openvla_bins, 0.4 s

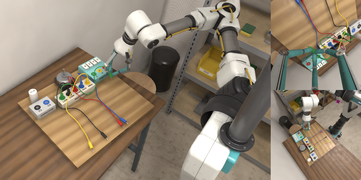R -117 -84 1168, -45 55 70, -85 -50 -15, 11, tips 0 -23 199, 7 -1 196, -7 -1 196. Camera 1807, 13 -66 -74

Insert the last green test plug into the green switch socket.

92 98 154 150 77 172 25 128 128 128 128 128 128 128 128 128
